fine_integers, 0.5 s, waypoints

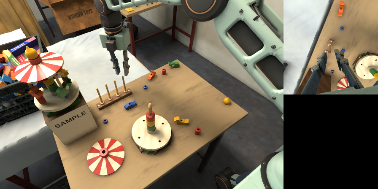R 666 124 164, -1 0 -100, -76 -65 1, 28. Base. Camera 105 330 656, 59 -31 -75, -53 -85 -7
66579,12386,16371,28497,-13156,-162,2822,0,0,0

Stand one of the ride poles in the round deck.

66793,12673,12228,28506,-13202,-2,2822,1,-3,0
